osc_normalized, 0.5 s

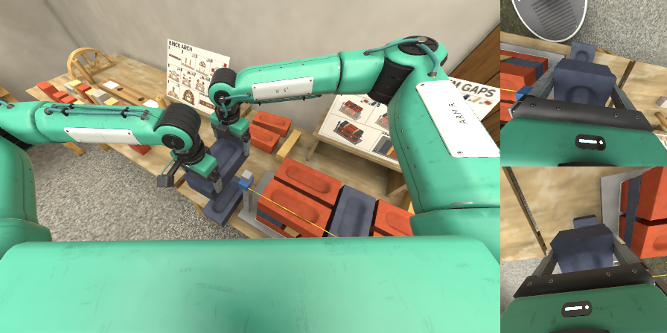R 511 56 299, 0 -1 -100, -52 -86 1, 102. L 376 137 299, -1 0 -100, 52 86 0, 102. Base. Head -1 56. Camera 129 1 738, 56 -1 -83, -1 -100 0

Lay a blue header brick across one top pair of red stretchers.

[0.010, -0.309, 0.591, -0.010, 0.000, -0.018, -0.68, 0.021, -0.297, 0.595, 0.002, -0.001, -0.020, -0.68, 0.000, 0.000, 0.000, 0.000, 0.000]
